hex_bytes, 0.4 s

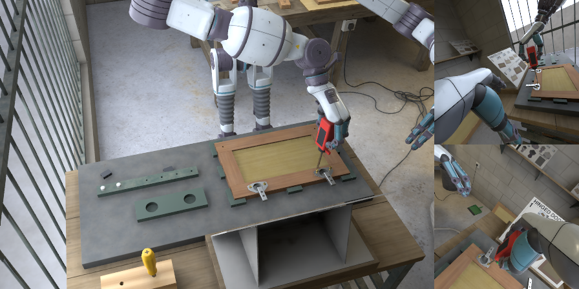R 330 850 853, 0 100 0, 43 0 -90, 36, tips 22 29 153, 29 85 154, 6 87 154. L 626 887 891, -42 91 -7, 59 33 74, 119, tips 21 14 152, 30 -130 154, 6 -130 154. Base. Camera 1078, 0 72 69, 100 0 0

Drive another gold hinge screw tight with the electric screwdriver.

7FA80E842800800800D36800800800800800800800800800800800800800800800000800800800800800800800800800800800800
